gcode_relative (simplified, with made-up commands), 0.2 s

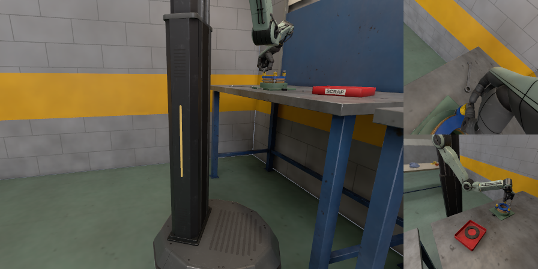R 173 617 964, 0 0 -100, -64 77 0, 4, tips 22 39 128, 24 70 130, 8 54 76, -14 51 67. Base. Camera 151 -890 942, -24 94 -26, 97 25 1

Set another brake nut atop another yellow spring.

G91 G1 X0.8 Y-0.6 Z-1.0 A-0.1 B0.1 C-16.2 S0.0
